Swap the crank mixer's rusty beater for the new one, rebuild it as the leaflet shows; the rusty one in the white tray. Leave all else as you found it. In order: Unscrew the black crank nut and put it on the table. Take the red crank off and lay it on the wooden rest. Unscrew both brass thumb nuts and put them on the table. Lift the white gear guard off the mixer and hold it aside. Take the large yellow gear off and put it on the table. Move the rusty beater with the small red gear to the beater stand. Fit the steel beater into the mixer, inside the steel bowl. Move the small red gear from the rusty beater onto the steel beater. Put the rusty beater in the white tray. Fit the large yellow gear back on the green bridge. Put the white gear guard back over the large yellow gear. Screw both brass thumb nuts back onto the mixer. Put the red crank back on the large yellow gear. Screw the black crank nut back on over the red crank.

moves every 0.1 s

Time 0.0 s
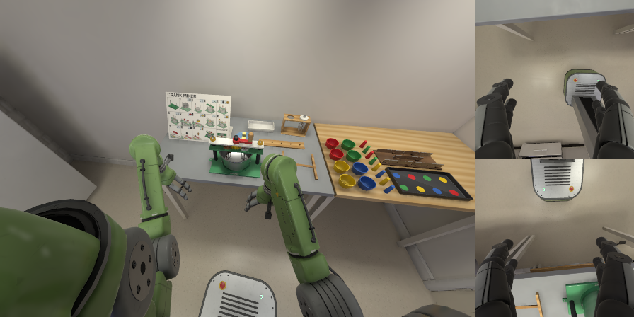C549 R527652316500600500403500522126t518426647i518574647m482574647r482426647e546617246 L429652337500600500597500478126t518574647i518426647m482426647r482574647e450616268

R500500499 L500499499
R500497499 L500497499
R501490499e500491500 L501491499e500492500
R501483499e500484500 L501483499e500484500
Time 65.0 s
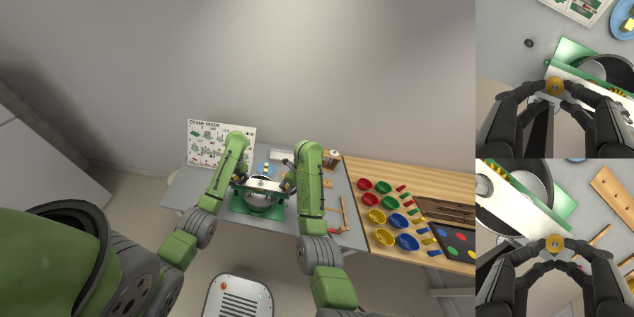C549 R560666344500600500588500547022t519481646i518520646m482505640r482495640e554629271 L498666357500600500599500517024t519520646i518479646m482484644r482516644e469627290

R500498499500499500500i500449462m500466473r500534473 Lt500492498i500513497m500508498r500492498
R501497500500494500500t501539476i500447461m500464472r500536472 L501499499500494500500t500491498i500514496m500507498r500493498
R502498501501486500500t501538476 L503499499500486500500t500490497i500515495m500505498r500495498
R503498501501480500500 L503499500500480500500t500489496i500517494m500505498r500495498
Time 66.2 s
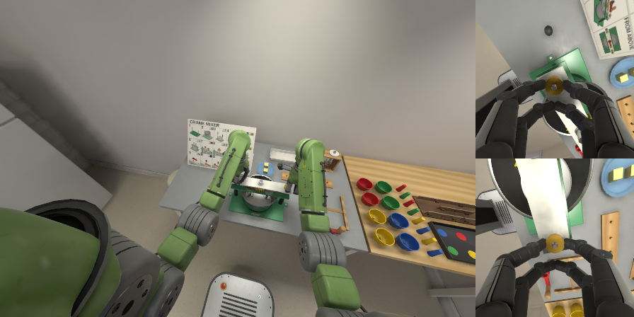C549 R562666346500600499539501592021t519482645i518519645m482505640r482496640e554625273 L501666359500600500566500575022t519518646i518480646m482494642r482506642e470624291

Li500529487r500488493
Lt500482492i500530486m500513493r500486493
R500498501501488500500t500534481i500452468m500469478r500531478 L502499500500488500500t500481491i500531485m500514492
R501498505501465501500t500528486i500459476m500475485r500525485 L503499503500465500500t500480491i500532485m500516492r500485492
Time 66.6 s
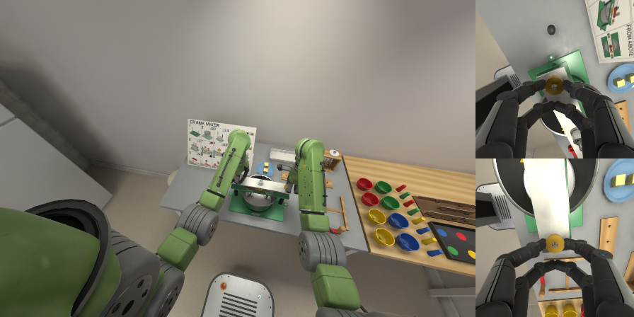C549 R563666347500600500524500597021t519482645i518519646m482505640r482496641e554625273 L501666359500600500554500584022t519518646i518480646m482495641r482506641e471623291

R500498507500449501500t500524489i500463481m500480489r500520489 L503499506500449500500t500479491i500533484m500517491r500484491
R498498508500444500500t500522490i500467484m500483491r500517491 L503499508500444500500t499478490i500534483m500517490r500483490
R496498507500444500500t500521491i500469486m500485492r500515492 L501499508500444500500t499481491i500531485m500515492r500485492
R495498506500444500500t500520492i500471487m500487493r500513493 L499499507501443500500t500482492i500530486m500513493r500487493
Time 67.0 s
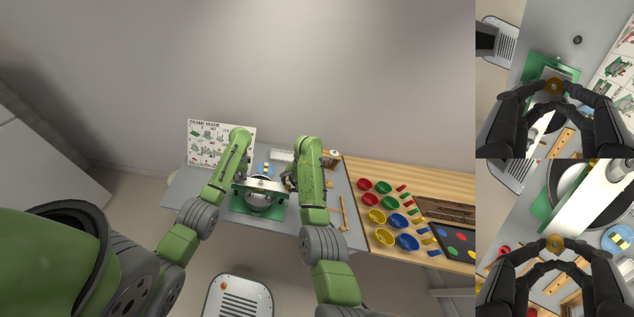C549 R562666350500600500444500583022t519481646i518520646m482505641r482495642e554621275 L501666363500600499473500596021t518518646i518480646m482495642r482506641e471618293

R493498505500444500500t500518493i500472488m500488494r500512494 L497499507501443500500t500483493i500528488m500511494r500488494
R492498504500444501500i500474489m500489495r500511495 L496499506500444500500t500484494i500527489m500510495r500489495
R492499502500443501500t500518493m500490495r500510495 L495499505500444500500i500526489r500490495
R491499500500443500500i500476490m500490495e499496501 L493499504501443500500t500484493m500509495e498494503
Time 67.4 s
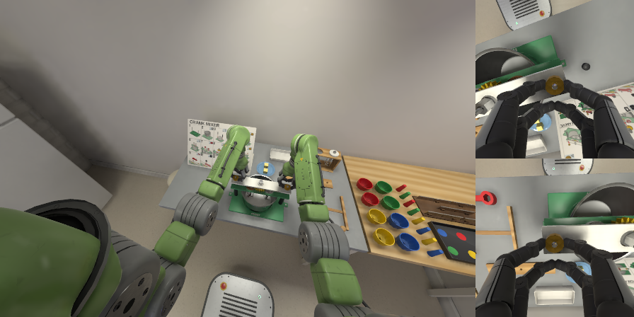C549 R559666352500600500401500511023t519481646i518519646m482506642r482495642e553617277 L499666366499600499410500543022t519519646i518481646m482495642r482506642e471613295

R491499498500444500500t500517493r500509495 L492499503501443500500i500524490r500491496
R491499496500444500500 L492499501501443500500t500484494m500509496
R492499495500444500500 L492499499501443500500
R493499493500444500500m500491496 L492499497500443499500t499484494
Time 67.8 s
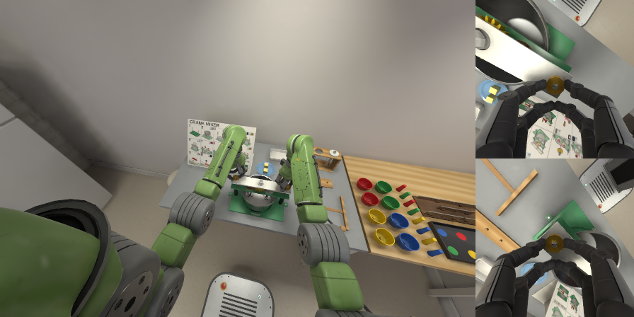C549 R555665351500600500426500432023t519481646i518519646m482506642r482494642e552615275 L496666366500600500409499459022t519519647i518481646m482494642r482506642e469610294

R495499492500444500500r500509496 L493499496500443499500i500522491m500509496
R496499491499444500500 L494499494500443500500
R498498490499443500500 L495499493501443500500e497501494
R500499490500443500500e500495496 L496499492501443501500e497507493
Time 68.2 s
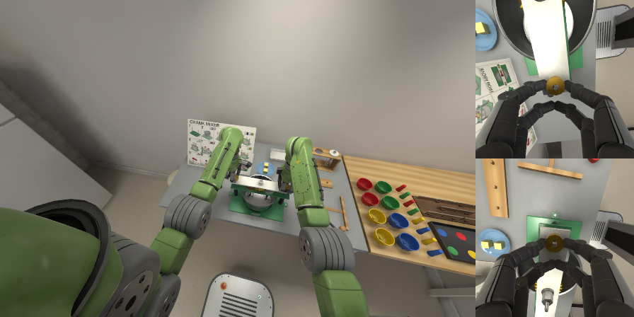C549 R554666348500600500503500400023t519481646i518519646m482506642r482494642e551612272 L493666363500600500471500404022t518520647i518482646m482494642r482506642e467608291

R502499490500444500500e501495492 L498499491500443500500e498508494
R504498491500444500500e501498493 L500500491500443500500e499507495
R505499492500444500500i500477491e502501495 L502500491500444500500e500505495
R507499493500444500500e502502496 L504499492500443500500e500504495
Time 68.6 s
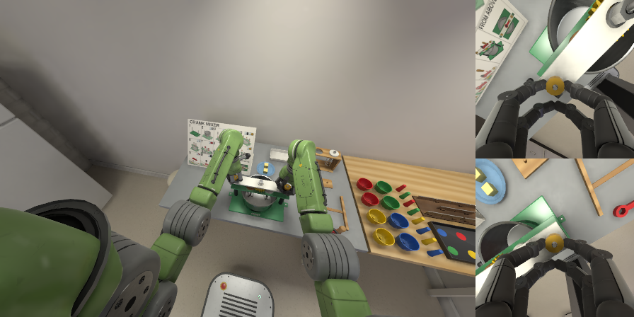C549 R556665345500600500578500437023t519481646i518520646m482506642r482494642e552611268 L494666360501600500554500416022t518519647i518481646m482494642r482506642e467610288

R508499495500443500500e503502498 L505499493500443500500e501503497
R508499497500443500500e503501499 L507499494500444500500e502501498
R507499498500457500500 L506500496500457500500
R503499499500479500500 L503500497500479500500
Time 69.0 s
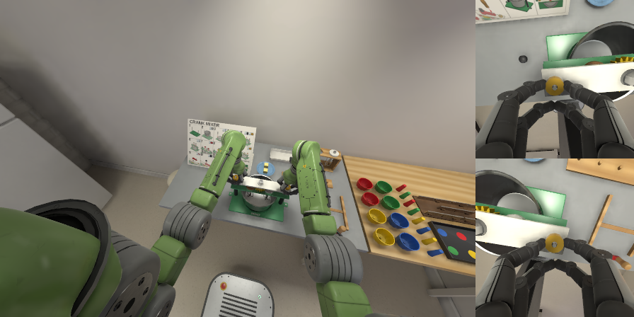C549 R558665344500600500600500502023t519481646i518520646m482506642r482494642e553611267 L496665358501600500596500471022t518519646i518481646m482494642r482506642e467610286

hold
hold
R500499499500502500500t500513496i500482494m500493497r500507497 L500500499500502500500t501488495i499518493m500506497r500494497
R499499499500503500500t500504499i500494498m500498499r500502499 L499499499500503500500t500496498i500506498m500502499r500498499
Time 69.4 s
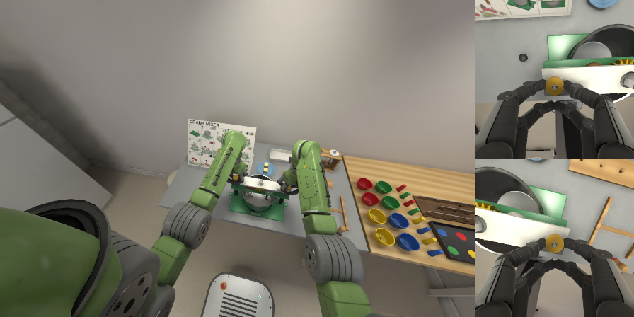C549 R558665344500600500600500503023t519481646i518520647m482506642r482494642e553611267 L496665358501600500596500471022t518519646i518481647m482494642r482506642e467610286

R499499499500504500500t500499500i500501500m500501500r500499500 L499499499500504500500t500501500i500499500m500499500r500501500
R499498499501504500500i500501500m500501500r500499500 L499499499500504500500t500501500m500499500r500501500
R499498499501504500500t500498500i500501500m500502500r500498500 L499499499500504500500t500502500i500499500m500498500r500502500
R499499499500508500500t500498500i500502500m500502500r500498500 L499499499500508500500t500502500i500498500m500498500r500502500
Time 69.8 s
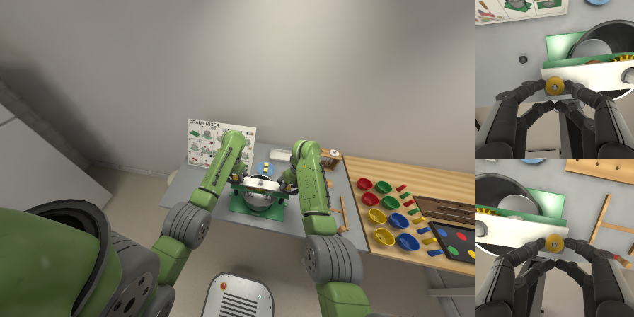C549 R558665344500600501600500497027t519479647i518522647m482508642r482492643e552611266 L496665358500600500594499466026t518521647i518479647m482493642r482508642e467610286

R496499499500525500500t500495500i500505500m500508501r500492501 L497498501500525500500t500506500i500495500m500492501r500508501
R493499501500544500500t500495500i500505500m500514503r500486503 L494498503500544500500i500493500m500486503r500514503
R492499503500553500500t500497500i500503500m500514503r500486503 L494499505500552500500t500503500i500496500m500485503r500514503
R493499504500554500500m500511503r500489503 L495499506501553500500i500499500m500489503r500511503
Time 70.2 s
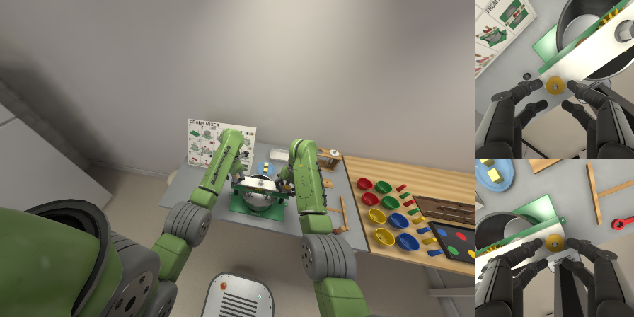C549 R555665345500600500576500436037t519474647i518526647m482521645r482479645e552614268 L494665360500600500553500415038t518526647i518473647m482479645r482521645e467612288

R495499505500554500500r500493502 L496500506501554500500m500493502
R496499505500554500500m500504501r500496501 L498499507500554500500r500504501
R497499506500553500500 L500499507500554500500
R499500507500554500500 L501499507500554500500
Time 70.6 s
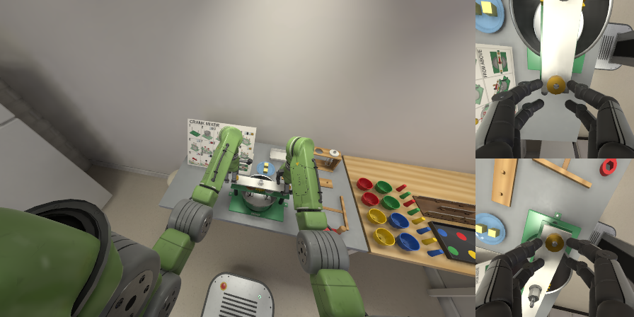C549 R554664348500600500505500400037t519474647i518526647m482526646r482474647e551617272 L493665363500600500473500404037t518526647i518473647m482474647r482526646e467615291

R501500507500554500500 L503499506500554500500
R502499507500554500500 L505499505500554500500
R503499506500554500500 L506499504501554500500
R505499504500554500500 L507499503501554500500
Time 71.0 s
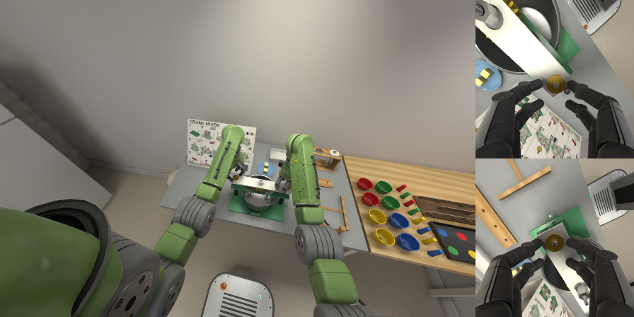C549 R555665351500600500430500429037t519474647i518526647m482526646r482474647e552621276 L495665366500600500411500454037t518526647i518473647m482474647r482526646e469617294

R507499503500554500500 L507499501500554500500
R508499502500553500500 L508499500500553500500
R508499501500554500500 L508500498500554500500
R508499499500554499500 L508499497500554500500
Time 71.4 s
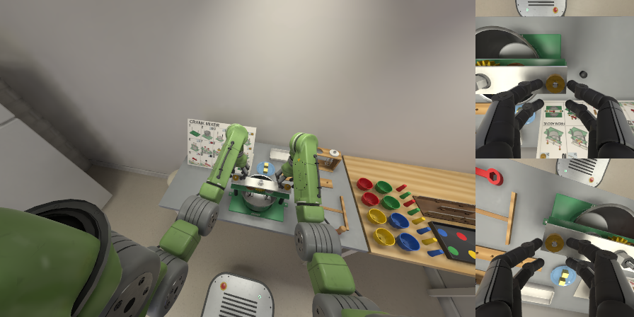C549 R558664352500600500400500503037t519474647i518526647m482526646r482474647e553624278 L499665366500600500406500534037t518526647i518473647m482474647r482526646e471620296

R508499497500554499500e503504501 L507499495500554500500
R507499496500554500500 L506499493500554500500
R506499494500554500500e503499496 L504500492500553500500
R506499493501554500500e502495494 L504499492500553500500
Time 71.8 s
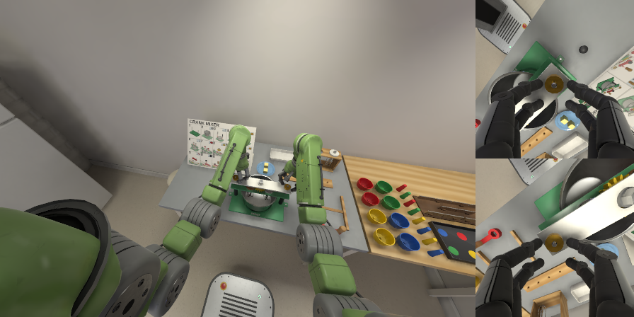C549 R562664351500600500435500576037t519474647i518526647m482526646r482474647e554625278 L501665363500600500461500592037t518526647i518473647m482474647r482526646e472624295

R504500492500554500500e502499494 L502499491500554500500e500504496
R503500491500553500500e501501495 L500500490500554500500e498499493
R501499491500553500500e500500494 L498500491500554500500e497498493
R499499491500554500500e500499494 L497499491500554500500e497499493
